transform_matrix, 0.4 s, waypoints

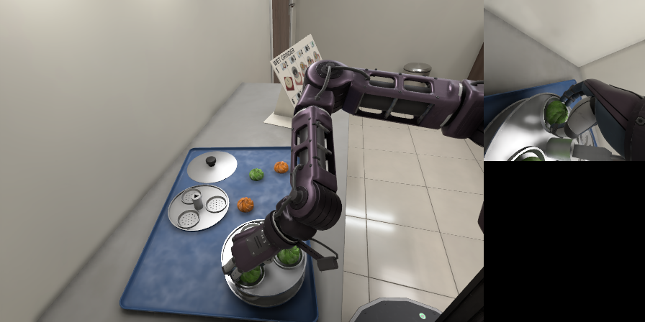R 530 -7 87, 16 -26 -95, 90 43 3, 42, tips 12 12 104, 20 67 106, 5 67 105, -8 34 48, -18 34 43. Base. Camera 486 258 555, 10 -79 -61, -99 -6 -9
matrix: -0.401 0.902 0.160 0.530 0.863 0.431 -0.264 -0.007 -0.308 0.032 -0.951 0.087; gripper: 0.042; thumb: 0.012 0.012 0.104; index: 0.020 0.067 0.106; middle: 0.005 0.067 0.105; ring: -0.008 0.034 0.048; little: -0.018 0.034 0.043
base: 0.000 0.000 0.000

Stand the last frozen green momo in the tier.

matrix: -0.278 0.955 0.099 0.514 0.929 0.294 -0.224 -0.007 -0.243 0.030 -0.970 0.160; gripper: 0.054; thumb: 0.012 0.005 0.104; index: 0.020 0.073 0.106; middle: 0.005 0.073 0.105; ring: -0.008 0.034 0.055; little: -0.018 0.033 0.050
